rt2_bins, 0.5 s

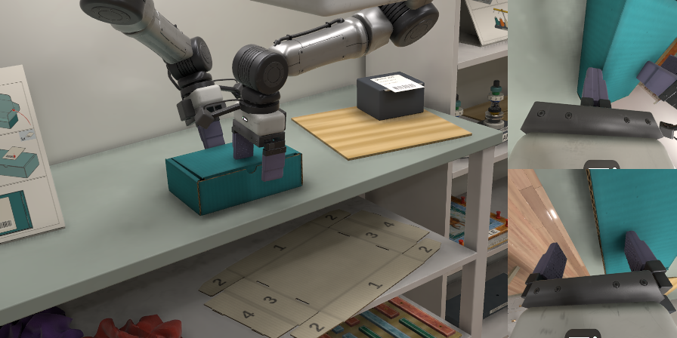R 301 -4 81, 7 4 -100, 99 -8 7, 94. L 462 -9 71, -48 4 -88, -88 6 48, 0. Base. Camera -766 697 603, 77 -50 -39, -56 -83 -5

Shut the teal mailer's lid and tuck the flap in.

0 128 128 123 121 129 127 1 128 128 128 128 128 128 253 128 128 128
